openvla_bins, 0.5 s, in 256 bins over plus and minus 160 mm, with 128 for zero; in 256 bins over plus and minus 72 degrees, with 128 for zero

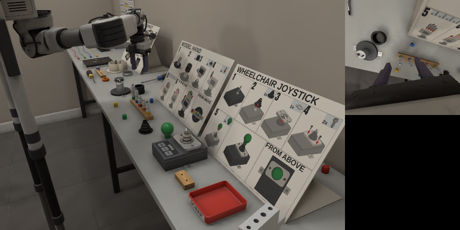R -149 -213 1335, 3 90 43, 80 24 -55, 62. Base. Camera 541, -4 -90 -43

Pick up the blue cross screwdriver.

128 128 128 128 128 128 145 144 188 128
